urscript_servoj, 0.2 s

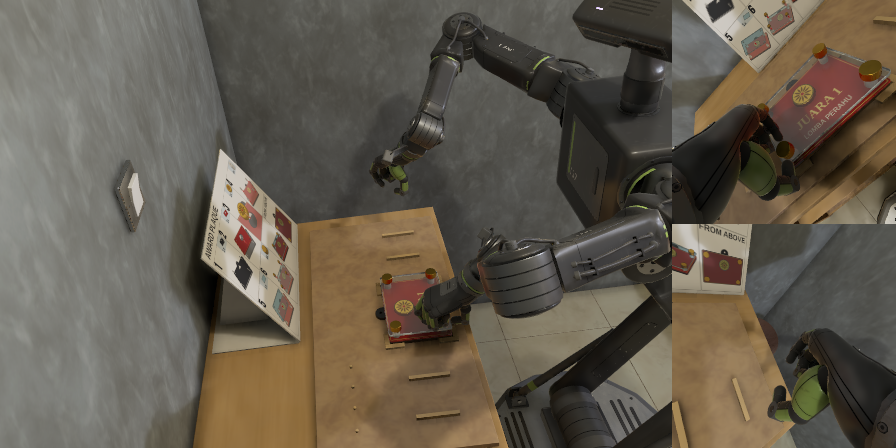R joints 113 55 -126 124 -122 87 -57, 442 -303 130, 0 0 -100, 64 -77 1, 21, tips 17 22 106, 17 72 108, 7 43 74, -10 41 65, -21 39 60. L joints 99 27 -130 129 -149 66 -67, 387 77 42, 0 0 -100, -98 20 0, 17, tips 17 -24 106, 17 -69 108, 6 -44 73, -10 -41 64, -22 -40 58. Torso joints 429. Base. Camera 550 970 992, 2 -80 -59, -99 6 -11
servoj([1.9666, 0.9529, -2.2027, 2.1593, -2.1305, 1.5177, -1.0034]) # right
rq_move(200) # right
set_thumb([0.017, 0.022, 0.106]) # right
set_index([0.017, 0.072, 0.108]) # right
set_middle([0.007, 0.043, 0.074]) # right
set_ring([-0.010, 0.041, 0.065]) # right
set_little([-0.021, 0.039, 0.060]) # right
servoj([1.7345, 0.4797, -2.2762, 2.2576, -2.5977, 1.1518, -1.1684]) # left
rq_move(210) # left
set_thumb([0.017, -0.024, 0.106]) # left
set_index([0.017, -0.069, 0.108]) # left
set_middle([0.006, -0.044, 0.073]) # left
set_ring([-0.010, -0.041, 0.064]) # left
set_little([-0.022, -0.040, 0.058]) # left
set_torso([0.429])
set_base([0.000, 0.000, 0.0000])

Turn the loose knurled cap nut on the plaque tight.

set_index([0.016, 0.072, 0.108]) # right
set_middle([0.007, 0.044, 0.073]) # right
set_ring([-0.010, 0.041, 0.066]) # right
set_thumb([0.018, -0.025, 0.106]) # left
set_index([0.017, -0.070, 0.108]) # left
set_middle([0.006, -0.044, 0.074]) # left
set_ring([-0.010, -0.041, 0.066]) # left
set_little([-0.021, -0.039, 0.060]) # left
